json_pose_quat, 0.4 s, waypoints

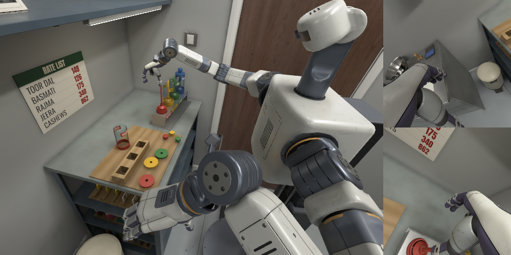R 618 -466 1135, -1 -1 -100, 94 -33 0, 80, tips 15 -1 124, 24 95 125, 6 94 126, -10 40 66, -21 39 60. L 400 310 1185, 0 0 -100, -100 0 0, 96, tips 15 12 123, 21 -106 124, 4 -106 125, -13 -107 122, -28 -104 102. Base. Camera 350 499 1589, 2 -79 -61, -99 -9 7
{"right": {"position": [0.618, -0.466, 1.135], "rotation": [0.001, 0.816, 0.579, -0.004], "gripper": 0.080, "thumb": [0.015, -0.001, 0.124], "index": [0.024, 0.095, 0.125], "middle": [0.006, 0.094, 0.126], "ring": [-0.010, 0.040, 0.066], "little": [-0.021, 0.039, 0.060]}, "left": {"position": [0.400, 0.310, 1.185], "rotation": [0.000, 0.708, -0.707, 0.000], "gripper": 0.096, "thumb": [0.015, 0.012, 0.123], "index": [0.021, -0.106, 0.124], "middle": [0.004, -0.106, 0.125], "ring": [-0.013, -0.107, 0.122], "little": [-0.028, -0.104, 0.102]}, "base": [0.000, 0.000, 0.000]}

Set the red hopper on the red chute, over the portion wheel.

{"right": {"position": [0.685, -0.325, 1.080], "rotation": [0.001, 0.645, 0.764, -0.001], "thumb": [0.015, -0.001, 0.125], "index": [0.024, 0.094, 0.125], "middle": [0.007, 0.094, 0.125]}, "left": {"rotation": [0.000, 0.707, -0.707, 0.000]}}
